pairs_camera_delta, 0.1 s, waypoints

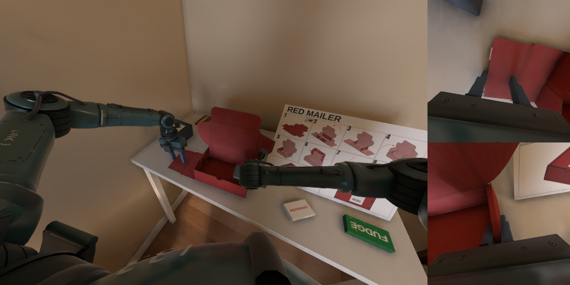R 150 138 581, 24 24 94, 92 25 -30, 9. L -165 76 671, 11 78 61, 91 16 -37, 47. Base. Camera 509, 0 -76 -65

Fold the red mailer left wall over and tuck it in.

R: position x=-1 y=+5 z=+4 rotation rx=+1.4 ry=+0.8 rz=-0.6 grip=-9 | L: position x=+10 y=-15 z=-17 rotation rx=-0.3 ry=+0.8 rz=-0.6 grip=-2 | base forward=+0 left=+0 turn_left=+0.0
